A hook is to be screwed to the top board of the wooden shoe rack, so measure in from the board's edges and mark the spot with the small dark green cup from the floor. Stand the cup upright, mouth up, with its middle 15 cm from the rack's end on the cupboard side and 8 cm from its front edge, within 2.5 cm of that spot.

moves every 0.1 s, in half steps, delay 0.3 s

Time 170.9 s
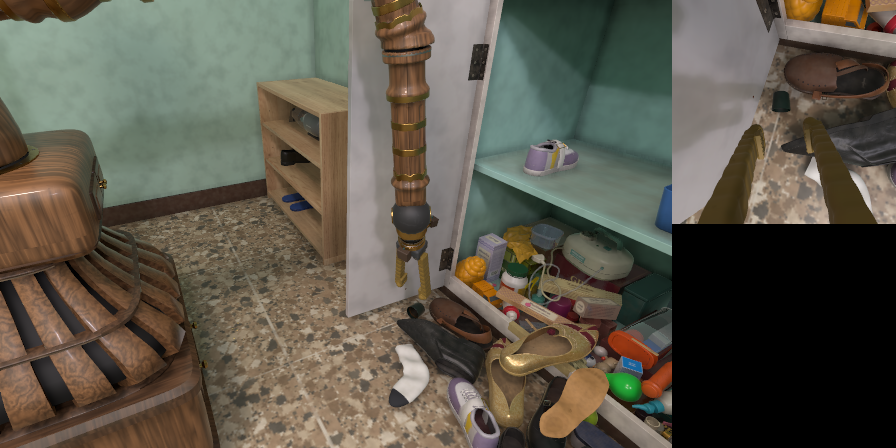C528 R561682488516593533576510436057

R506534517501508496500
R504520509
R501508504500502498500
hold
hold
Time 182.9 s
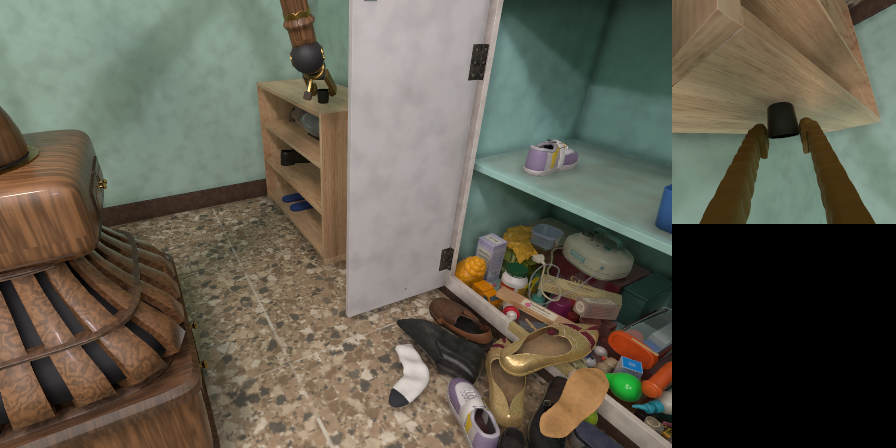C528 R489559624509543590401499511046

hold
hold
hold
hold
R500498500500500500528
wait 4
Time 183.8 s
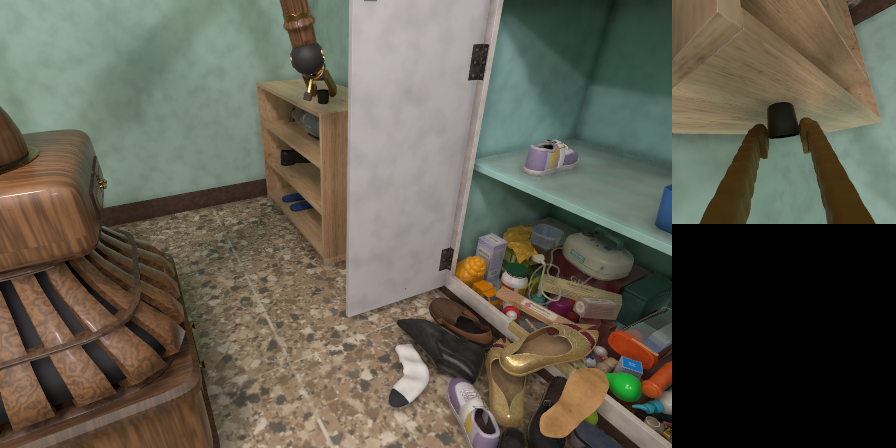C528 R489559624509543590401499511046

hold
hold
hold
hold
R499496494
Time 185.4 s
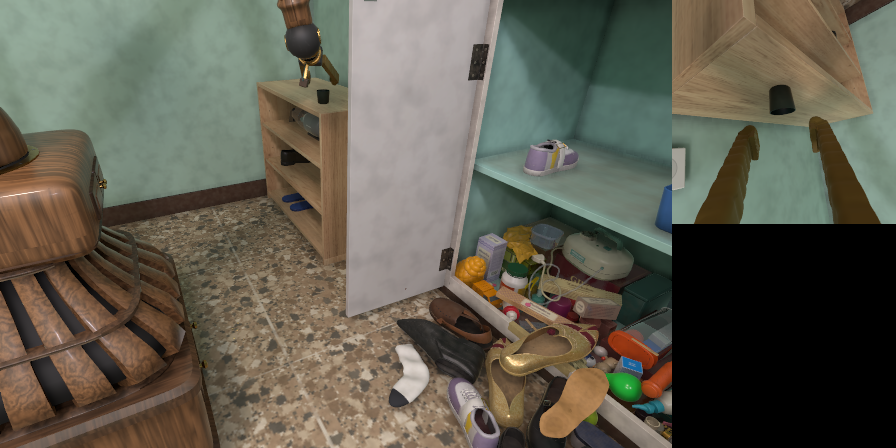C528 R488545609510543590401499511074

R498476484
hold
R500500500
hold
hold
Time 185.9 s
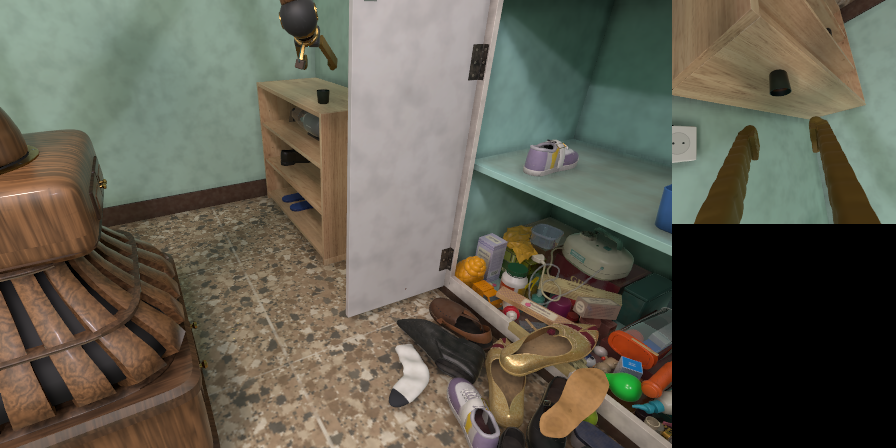C528 R487533600510543590401499511074

hold
hold
hold
hold
hold
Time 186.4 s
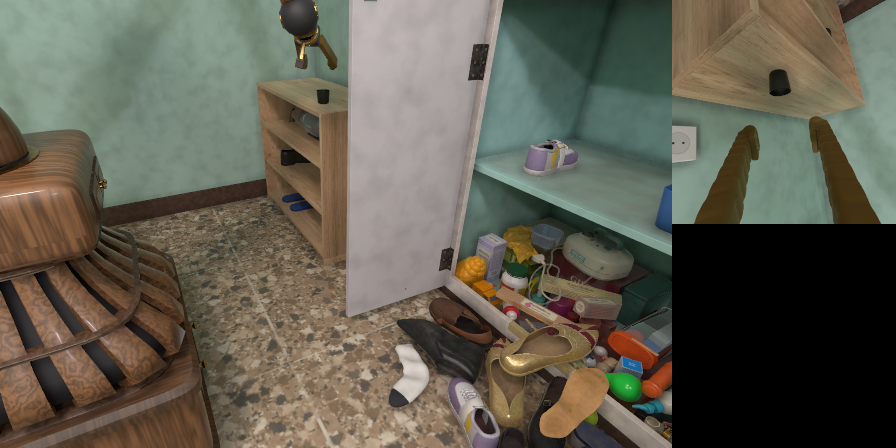C528 R487533600509543590401499511074

hold
hold
hold
hold
hold
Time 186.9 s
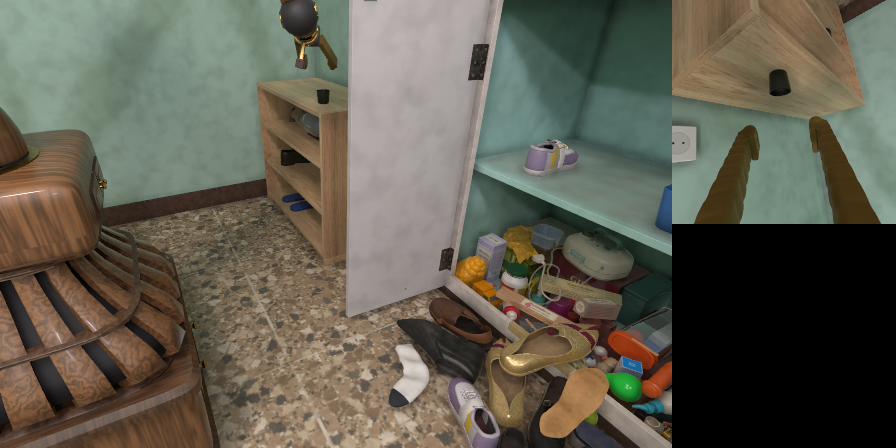C528 R487533600509543590401499511074

done
